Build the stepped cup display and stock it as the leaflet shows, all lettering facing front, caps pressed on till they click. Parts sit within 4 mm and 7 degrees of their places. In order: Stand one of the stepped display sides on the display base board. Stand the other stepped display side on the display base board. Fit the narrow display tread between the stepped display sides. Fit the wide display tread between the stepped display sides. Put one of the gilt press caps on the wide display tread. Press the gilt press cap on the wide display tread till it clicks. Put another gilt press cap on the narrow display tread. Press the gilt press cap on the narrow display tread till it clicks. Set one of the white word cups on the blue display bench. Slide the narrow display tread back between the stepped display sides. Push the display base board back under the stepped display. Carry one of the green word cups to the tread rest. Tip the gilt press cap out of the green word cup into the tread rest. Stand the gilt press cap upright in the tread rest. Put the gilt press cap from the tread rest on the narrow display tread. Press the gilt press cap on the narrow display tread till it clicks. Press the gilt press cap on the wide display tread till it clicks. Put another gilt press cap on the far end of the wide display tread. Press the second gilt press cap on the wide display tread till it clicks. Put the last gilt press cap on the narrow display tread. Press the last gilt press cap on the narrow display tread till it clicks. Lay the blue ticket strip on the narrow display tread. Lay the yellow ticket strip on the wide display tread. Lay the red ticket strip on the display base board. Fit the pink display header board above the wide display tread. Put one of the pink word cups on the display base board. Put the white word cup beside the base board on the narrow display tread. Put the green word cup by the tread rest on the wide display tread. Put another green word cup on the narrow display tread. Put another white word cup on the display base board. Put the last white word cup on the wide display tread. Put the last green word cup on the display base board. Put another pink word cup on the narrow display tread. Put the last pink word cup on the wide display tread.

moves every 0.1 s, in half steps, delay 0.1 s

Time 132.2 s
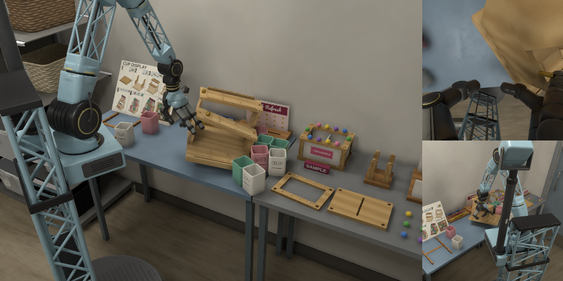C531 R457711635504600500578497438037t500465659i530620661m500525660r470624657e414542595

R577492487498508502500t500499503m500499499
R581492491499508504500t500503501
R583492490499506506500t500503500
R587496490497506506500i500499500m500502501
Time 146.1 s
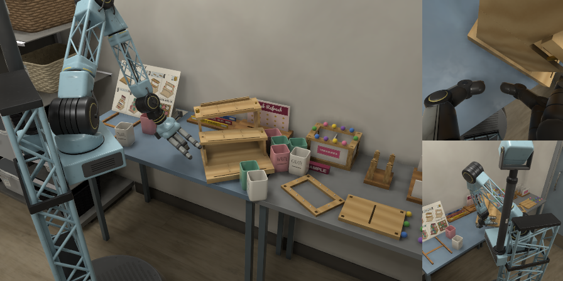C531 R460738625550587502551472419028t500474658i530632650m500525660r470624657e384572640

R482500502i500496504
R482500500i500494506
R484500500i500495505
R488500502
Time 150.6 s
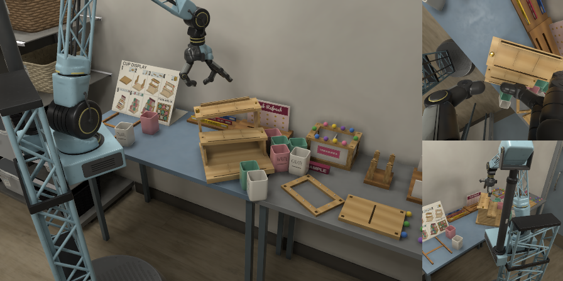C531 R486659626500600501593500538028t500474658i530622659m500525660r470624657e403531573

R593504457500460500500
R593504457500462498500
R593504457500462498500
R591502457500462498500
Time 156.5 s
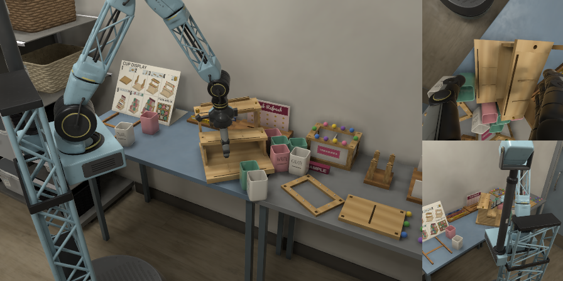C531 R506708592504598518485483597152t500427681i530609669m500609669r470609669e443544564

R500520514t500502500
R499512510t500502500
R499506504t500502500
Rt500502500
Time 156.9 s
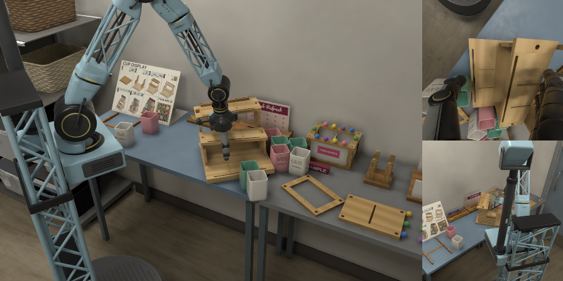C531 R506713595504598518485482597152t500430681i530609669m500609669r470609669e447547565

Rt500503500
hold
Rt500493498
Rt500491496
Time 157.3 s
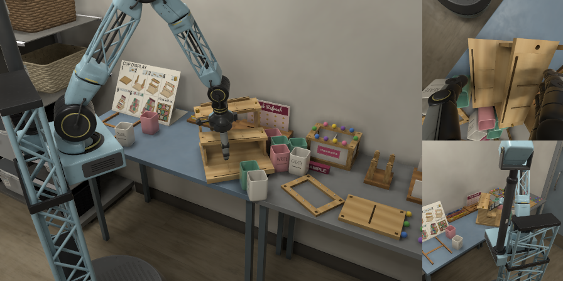C531 R506714595504598518485482597152t500432681i530609669m500609669r470609669e447547565

Rt500504500
hold
Rt500510502
Rt500507501
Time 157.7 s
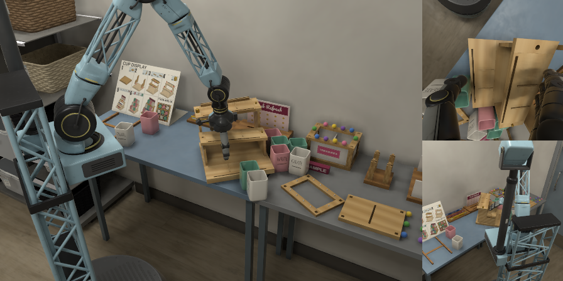C531 R506714595504598518485482597152t500433680i530609669m500609669r470609669e447547565

Rt500505500
Rt500504500
Rt500504500
Rt500504500
hold
Rt500504499
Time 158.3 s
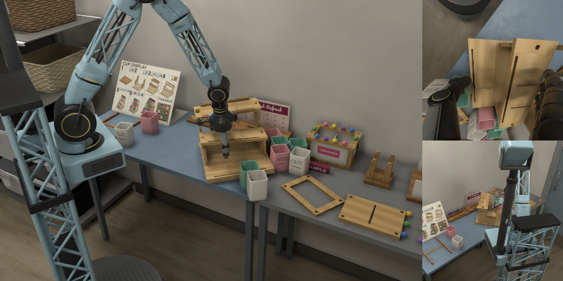C531 R506714595504598518485482597142t500443680i530609669m500609669r470609669e447547565

hold
R500500502t500503499
R501506510503500506500t500504499
R505514522504500516500t500505499
R504518532504500516500t500505499
R499516538t500505499
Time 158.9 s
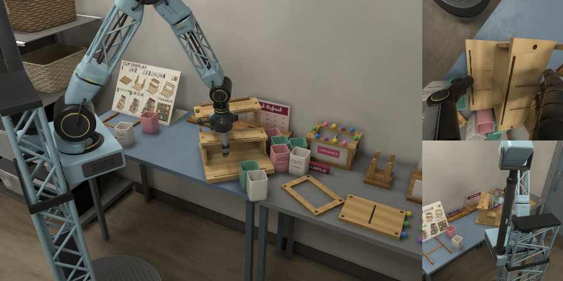C531 R507715598498598520487480597138t500448679i530609669m500609669r470609669e451550567

R495512535t500505499
R496510527500500500500t500505499
R497512521t500505498
R496514517498500500500t500505498
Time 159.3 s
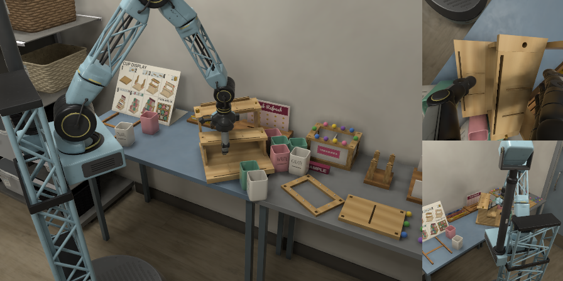C531 R506718605496598521487479597132t500453678i530609669m500609669r470609669e453552570

R498510512492500499500t500504498
R501502506486500498500t500505498
R501496504481498497500t500505498
R498492500479498497500t500504498
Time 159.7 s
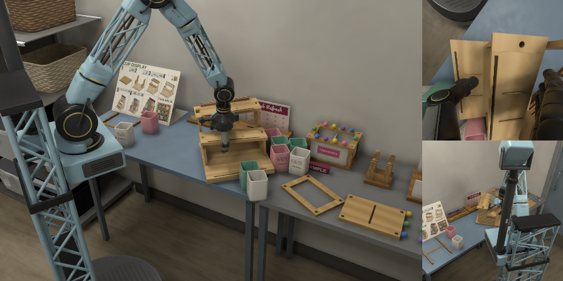C531 R506720607496599514487486598127t500459676i530609669m500609669r470609669e450553579

R500492500481500497500
R500492500486500498500
R500494500490500499500
R500496500496500499500t500499501
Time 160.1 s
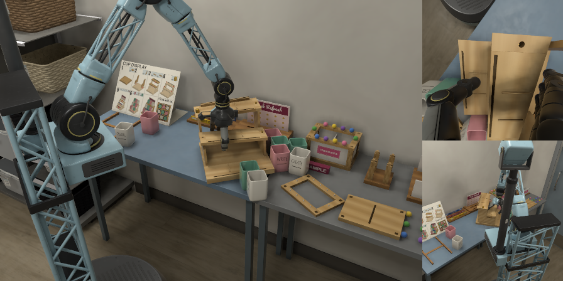C531 R505718607498600503486496599124t500462674i530609669m500609669r470609669e446553587

R500500500
R500500500
R500500500t500503500
R500500500
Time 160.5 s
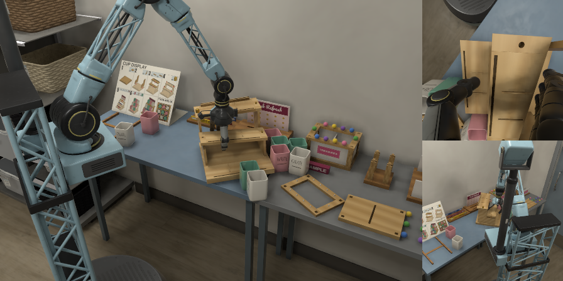C531 R506718607499600502486498599125t500461675i530609669m500609669r470609669e445553589

hold
hold
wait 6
Rt500516499i500494503m500494503r500495503
hold
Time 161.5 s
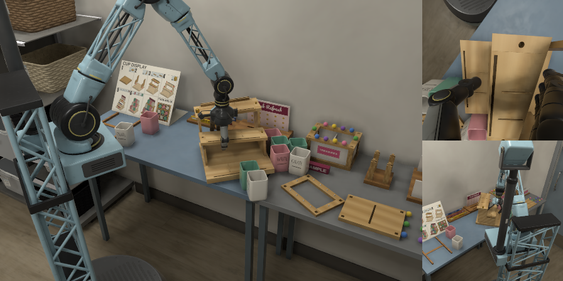C531 R505718607499600502486498599122t500464675i530609669m500609669r470609669e445553589

Rt500514500r500495503
hold
hold
Rt500501500
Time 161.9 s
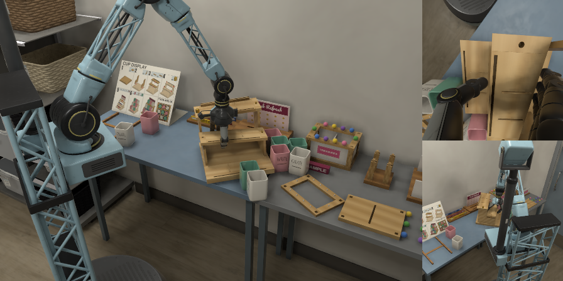C531 R505718607499600502486498599101t500479675i530603672m500604672r470604672e445553589

Rt500499500
Rt500498501
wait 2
Rt500517496i500487506m500487506r500487506
hold
Rt500516496i500487506r500487506
Rt500518494i500489505m500490505r500485506
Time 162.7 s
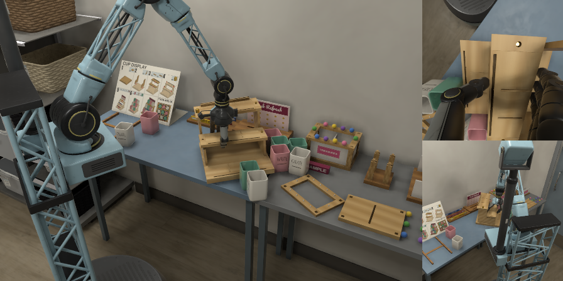C531 R505718607499600502486498599090t500483675i530597675m500597675r470597675e445553589

Rt500521491i500489505r500485506
Rt500523490
hold
Rt500522489
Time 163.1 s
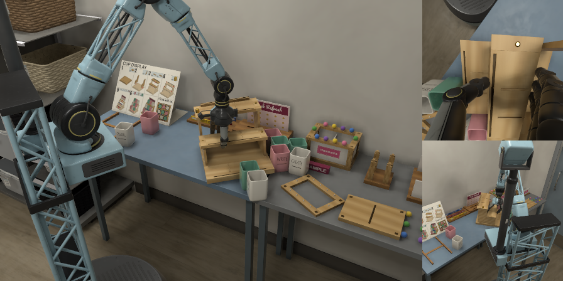C531 R505718607499600502486498599089t500484677i530596676m500596676r470596676e445553589

Rr500485506
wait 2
R500500500
R500502500
R500504500
R500504500
R500504500
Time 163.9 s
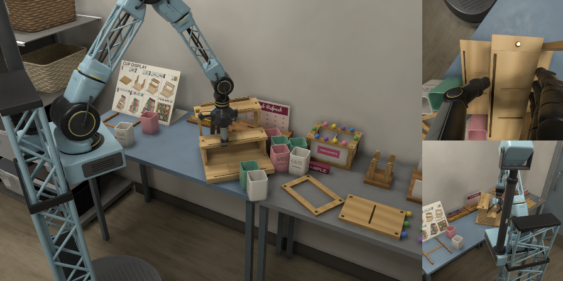C531 R506719607499600502486498599089t500484677i530596676m500597676r470597675e445554589

hold
hold
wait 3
R498500502
hold
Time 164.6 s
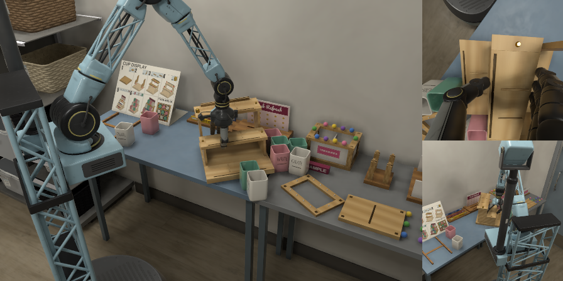C531 R506719607499600502486498599089t500484676i530596676m500597676r470597675e446554588

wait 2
Rt500488499i500511494m500511494r500511494
Rt500491498i500515492m500515492r500515492
Rt500490498i500515492m500515492r500515492
Rt500488499i500506497m500505497r500506496
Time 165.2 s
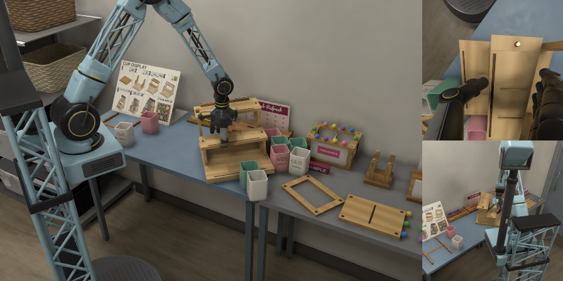C531 R505719607499600502486498599110t500476675i530609669m500610669r470610669e445554589

Rt500497500i500497502m500498501r500497502
Rt500501500m500499501
Rt500504500i500497502m500497502r500495503
Rt500502500i500497501m500497501
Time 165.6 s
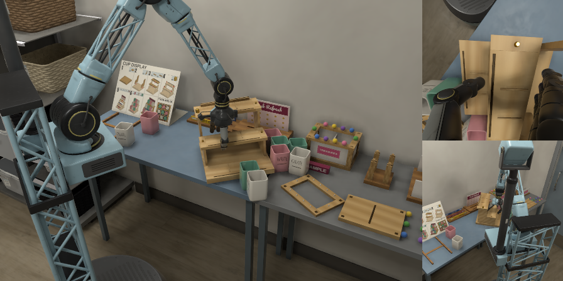C531 R505719607499600502486498599114t500473675i530607671m500611669r470607670e445554589

Rm500503498
Rt500501500m500506496
Rm500506496
Rm500505497
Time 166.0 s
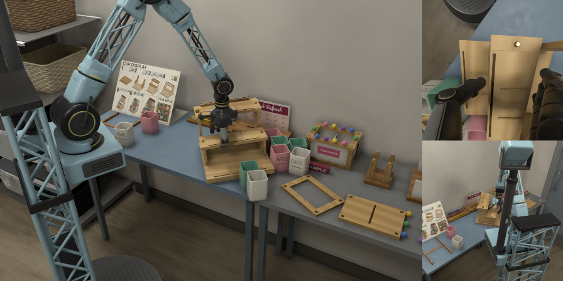C531 R505719607499600502486498599113t500474675i530604671m500610669r470604672e445554589

R500502500t500500501m500501499
R502506500
R502510500m500503498
R500512500
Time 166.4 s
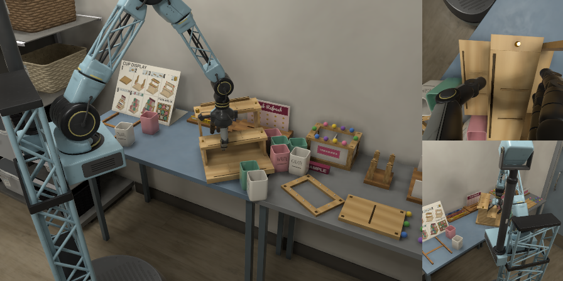C531 R506720607499600502486498599111t500474676i530604671m500608670r470604672e446554589

R500512500m500506496
R500508500
Rm500501499
Rm500499501
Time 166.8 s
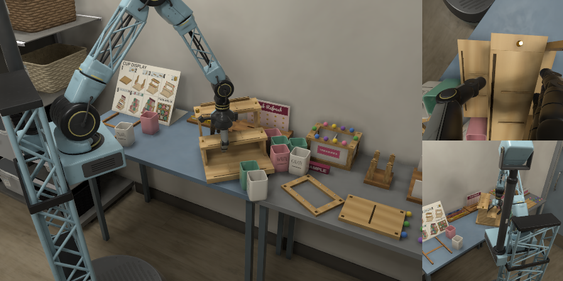C531 R506722607498600502486498599116t500474676i530604671m500614666r470604672e447556589

Rt500501499m500498501
Rt500512499i500493504r500493504
Rt500521494i500491504m500490506r500493503
Rt500520494
Rt500522491i500494503m500491505
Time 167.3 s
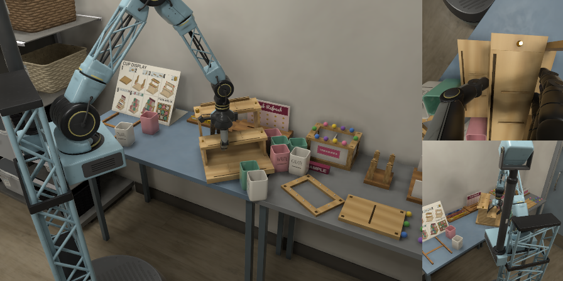C531 R506722607499600502486498599099t500483675i530599674m500606671r470601673e447556589

Rt500521491i500490504m500494503r500492503
Rt500521491i500489505m500495503r500490505
Ri500487505m500493503r500489505
R499500504t500521490i500489505
hold
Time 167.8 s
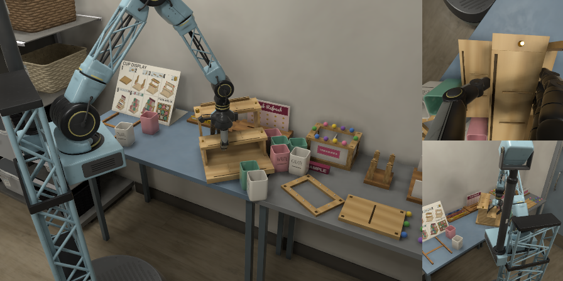C531 R506722606499600501486499599093t500485676i530599673m500602673r470601673e447556590

hold
hold
R497502505
R493502505
R489502508
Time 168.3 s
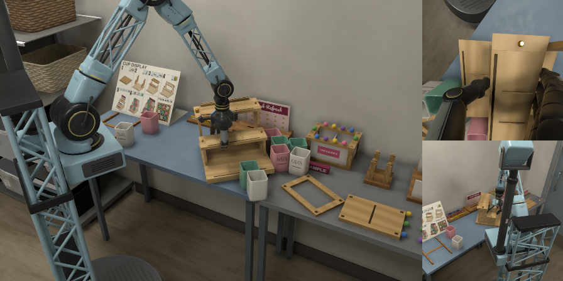C531 R505722606499600501486499599093t500485675i530600673m500601673r470601673e447556590

R485502508
R481502509
R475502510
R471502510
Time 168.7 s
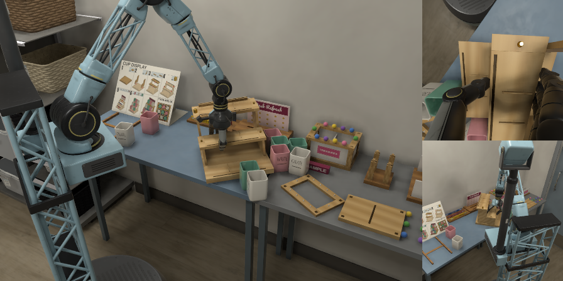C531 R504722607499600501487499599093t500485675i530599673m500601673r470601673e446555590

R471502510
R475502510
R479502507e491498509
Re493500509
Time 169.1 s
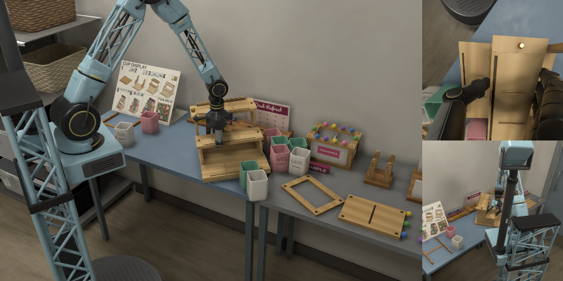C531 R500722608499600502488498599092t500485675i530600673m500601673r470601673e444554591

R488502504
hold
R492502501
hold
hold
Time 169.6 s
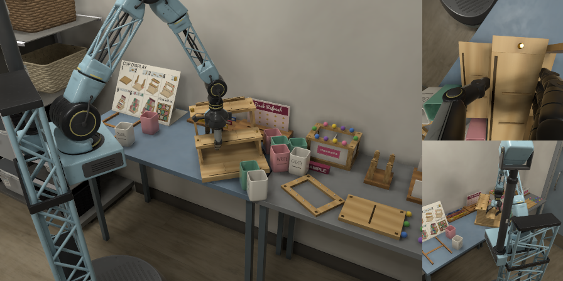C531 R499722608499600502488498599092t500485675i530600673m500601673r470601673e443554591

R488502504
R483502506
R477502509
R471502512
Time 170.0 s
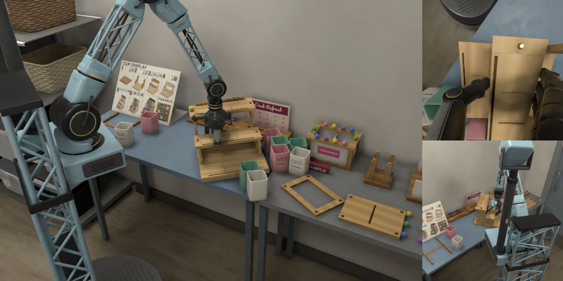C531 R498722608499600502488498599092t500485675i530600673m500601673r470600673e443554591

R468504515
R464504517
R462502519
R462502519
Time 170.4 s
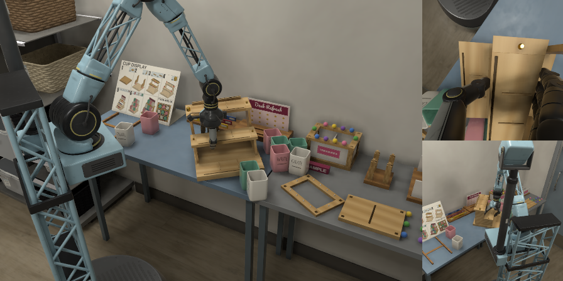C531 R493722611499600502488498599092t500485675i530600673m500601673r470600673e441553592

R462502519
R464502519
R464502517
R466504517
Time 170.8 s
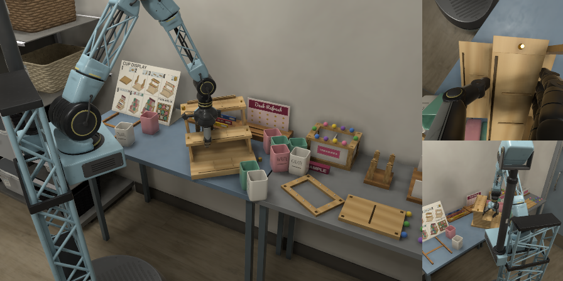C531 R487722614499600502488498599092t500485675i530600673m500601673r470600673e437551594

R470502514
R473502512
R479504509
R485502506
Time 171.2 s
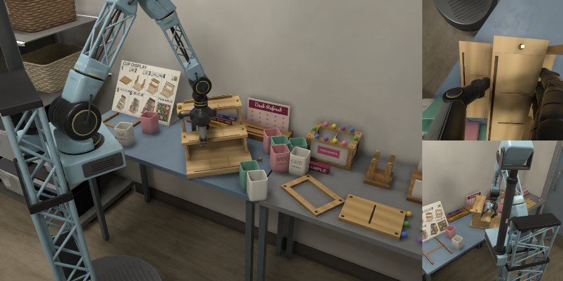C531 R483722616499600502488498599092t500485675i530600673m500601673r470600673e435551595

hold
hold
R487502506
R483502508
